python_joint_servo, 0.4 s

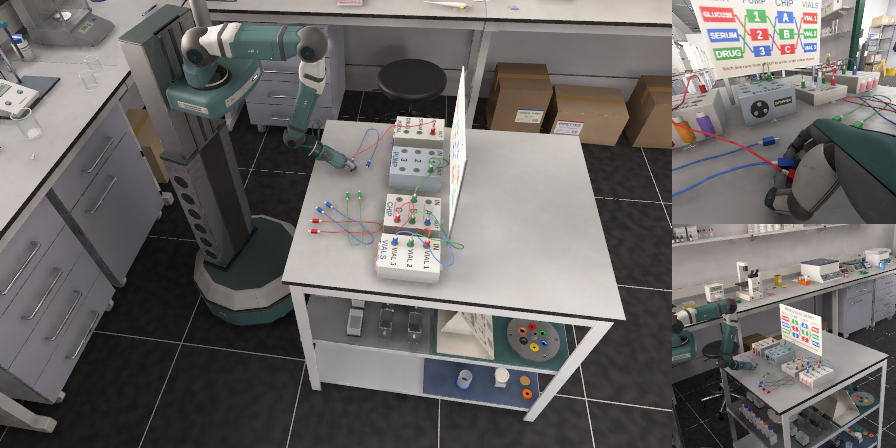R joints -15 80 121 -77 60, 479 147 1, 35 63 -69, 87 -49 0, 11, tips 18 28 106, 18 65 107, 6 44 75. Torso joints 822. Base. Camera 1009 -1028 1173, -30 58 -76, 91 41 -5
arm.servo_j([-0.255, 1.389, 2.113, -1.342, 1.051])
arm.gripper.move(0.011)
arm.move_thumb(0.018, 0.028, 0.106)
arm.move_index(0.018, 0.065, 0.107)
arm.move_middle(0.006, 0.044, 0.075)
torso.move(0.822)
base.move(0.000, 0.000, 0.000)

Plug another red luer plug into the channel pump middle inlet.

arm.servo_j([-0.255, 1.396, 2.108, -1.344, 1.051])
arm.gripper.move(0.007)
arm.move_thumb(0.018, 0.033, 0.106)
arm.move_index(0.017, 0.065, 0.108)
arm.move_middle(0.007, 0.044, 0.075)
